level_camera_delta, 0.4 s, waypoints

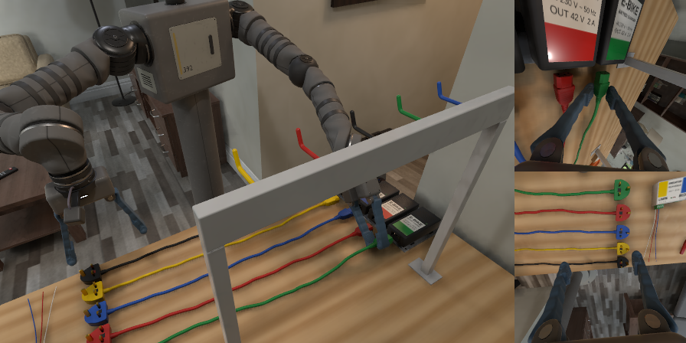R -331 481 417, 0 100 0, -84 0 -54, 124. L 272 628 512, 24 72 -65, 36 -69 -62, 25. Camera 659, -3 60 80, 100 5 0

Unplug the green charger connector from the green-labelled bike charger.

R530506493500485500460 L498500499500500500515
